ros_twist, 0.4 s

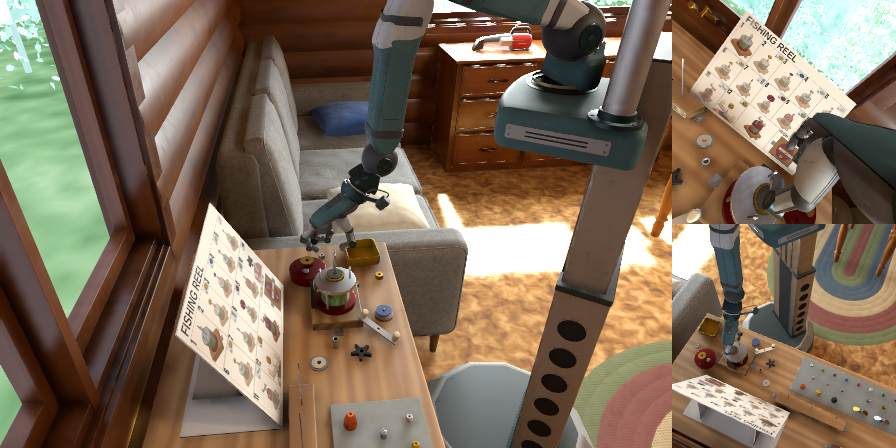R 409 369 189, -7 8 -99, 80 60 -1, 27, tips 16 18 106, 16 76 107, 7 44 74. Base. Camera -72 1126 839, 44 -72 -54, -86 -51 -1

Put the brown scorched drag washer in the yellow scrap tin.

twist: {linear: {x: 0.023, y: -0.067, z: -0.077}, angular: {x: 0.00, y: 0.01, z: -0.14}}
gripper: {position: 0.028}
thumb: {thumb_x: 0.000, thumb_y: 0.000, thumb_z: 0.000}
index: {index_x: 0.000, index_y: 0.000, index_z: 0.000}
middle: {middle_x: 0.000, middle_y: 0.000, middle_z: 0.000}
cmd_vel: {linear: {x: 0.000, y: 0.000}, angular: {z: 0.000}}
